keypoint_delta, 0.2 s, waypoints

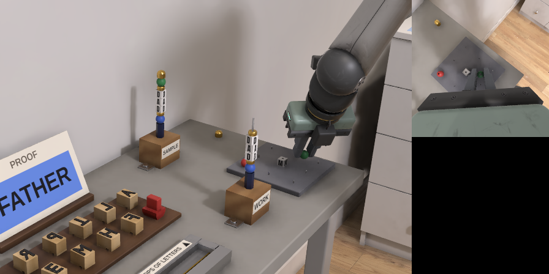R 207 527 1140, -10 86 50, 98 0 20, 16. Camera 572, 2 41 91, 100 -5 0

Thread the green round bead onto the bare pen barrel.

R491470486503499500495499498
